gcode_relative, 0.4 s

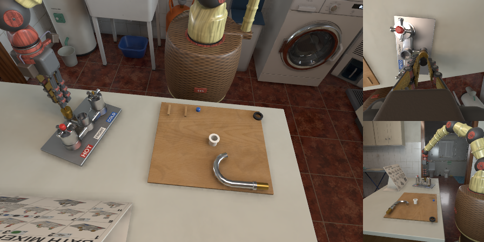R 492 -477 150, -1 1 -100, -19 -98 -1, 21. Camera 952 -96 686, -60 1 -80, -5 100 5

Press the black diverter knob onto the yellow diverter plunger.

G91 G1 X0.1 Y-0.2 Z-1.9 A0.0 B0.0 C0.0 S10.6
